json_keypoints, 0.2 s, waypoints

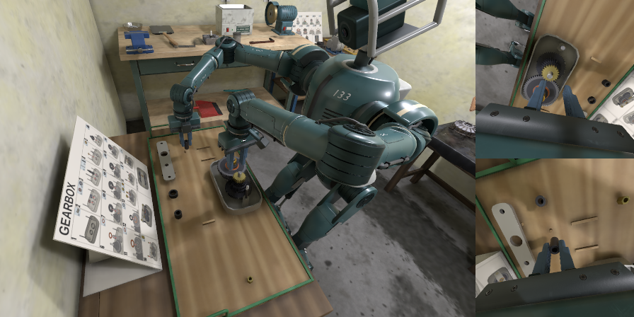R 515 -235 77, 1 0 -100, -100 0 -1, 17. L 404 20 168, 0 0 -100, 98 20 0, 34. Base. Camera 622 505 676, -31 -67 -68, -93 36 7
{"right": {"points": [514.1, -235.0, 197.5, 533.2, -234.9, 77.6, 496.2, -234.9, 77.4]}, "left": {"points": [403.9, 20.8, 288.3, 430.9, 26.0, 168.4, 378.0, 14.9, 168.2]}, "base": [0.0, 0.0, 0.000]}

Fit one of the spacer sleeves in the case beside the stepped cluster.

{"right": {"points": [497.3, -188.0, 219.3, 507.7, -188.0, 99.3, 487.6, -188.0, 99.3]}, "left": {"points": [416.5, 75.5, 282.6, 441.7, 84.8, 162.6, 391.3, 65.1, 162.7]}, "base": [-0.1, 0.1, 0.000]}
